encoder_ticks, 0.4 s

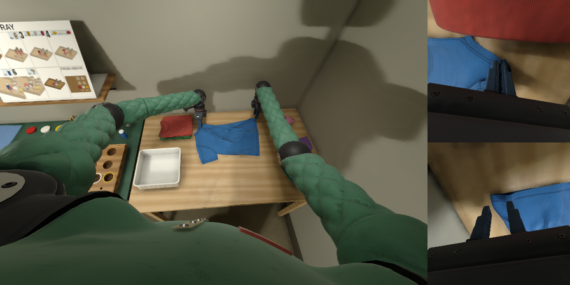R joints 46 -2 -23 41 15 -88 -90, 957 -83 833, -7 -3 -100, -96 -28 7, 28. L joints 52 34 -78 68 74 -80 -49, 806 272 803, -24 -4 -97, 96 14 -24, 2. Torso joints 931. Base. Camera 137 20 1677, 53 12 -84, 23 -97 0
2573,2026,1786,2510,2216,1042,1024,28,2644,2435,1164,2818,2888,1139,1488,2,931,0,0,2048

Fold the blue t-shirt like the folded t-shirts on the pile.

2503,2056,1790,2679,2216,977,1055,28,2649,2445,1152,2841,2894,1142,1503,24,931,0,0,2048
